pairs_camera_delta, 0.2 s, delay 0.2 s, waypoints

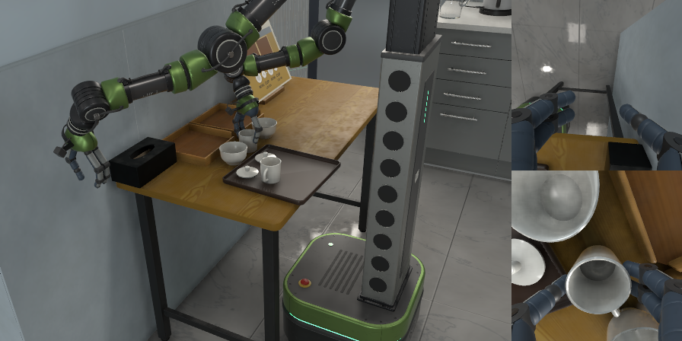R -26 -121 1836, 3 88 48, -64 -35 68, 57, tips 0 -37 145, 12 38 146, -12 37 146. L -432 19 1358, 7 86 50, -87 -19 45, 52, tips 0 36 145, 12 -33 146, -12 -33 146. Base. Camera 826, -3 -88 -48

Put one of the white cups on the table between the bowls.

R: position x=+0 y=-2 z=-1 rotation rx=+0.4 ry=-0.3 rz=+0.2 grip=+5 thumb thumb_x=+0 thumb_y=-3 thumb_z=+0 index index_x=+0 index_y=+3 index_z=+0 middle middle_x=+0 middle_y=+3 middle_z=+0 | L: position x=+0 y=+0 z=+0 grip=+1 thumb thumb_x=+0 thumb_y=+0 thumb_z=+0 index index_x=+0 index_y=+0 index_z=+0 middle middle_x=+0 middle_y=+0 middle_z=+0 | base forward=+0 left=+0 turn_left=+0.0
